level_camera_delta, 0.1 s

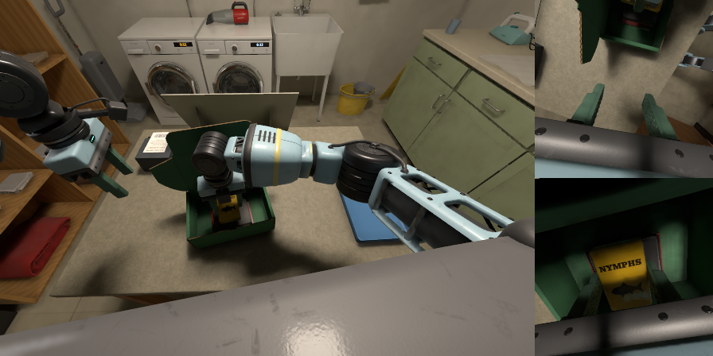R -116 503 299, 0 100 -1, 97 0 26, 59. L -305 329 255, 14 99 1, 26 -2 -97, 54. Base. Head -10 52. Camera 576, 0 78 62, 100 0 0

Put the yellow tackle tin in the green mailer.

R500519500500500500494 L500500500 B500500500 E501500
